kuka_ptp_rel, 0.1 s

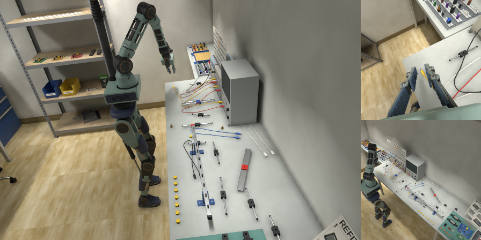R joints -26 34 23 126 -48 -7 13, 331 417 158, 12 51 -85, 98 -21 2, 26. Torso joints 442. Base. Camera 362 -1622 994, 0 84 -55, 99 -6 -10

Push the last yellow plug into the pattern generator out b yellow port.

PTP_REL {A1 3.34, A2 4.46, A3 2.86, A4 -2.07, A5 -6.76, A6 1.73, A7 0.01}
